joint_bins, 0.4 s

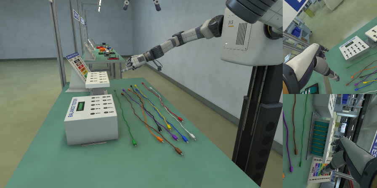R joints 46 72 -67 115 2 -48 17, 589 -393 188, 56 -62 -55, 76 65 4, 72, tips 15 -12 123, 15 105 124, 6 44 74, -10 40 66, -21 39 60. L joints 97 22 -55 84 58 -107 49, 617 101 505, 0 0 -100, -100 0 0, 72, tips 15 12 123, 15 -105 124, 6 -43 74, -10 -40 66, -21 -39 60. Torso joints 816. Camera 781 760 421, -22 -92 -33, -97 24 0

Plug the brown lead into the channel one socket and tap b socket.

118 127 134 134 141 76 162 191 128 128 128 128 128 128 128 128 128 128 128 128 128 128 128 128 128 128 128 128 128 128 191 128 128 128 128 128 128 128 128 128 128 128 128 128 128 128 128
